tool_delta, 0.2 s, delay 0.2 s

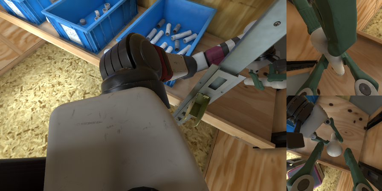R 472 335 208, 11 83 54, 89 16 -42, 60. L 484 401 246, 51 68 -53, -86 36 -37, 26. Camera 600, 0 90 43, 100 0 0

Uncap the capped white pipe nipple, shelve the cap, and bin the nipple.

R501500513500501503460 L500500499500500500474
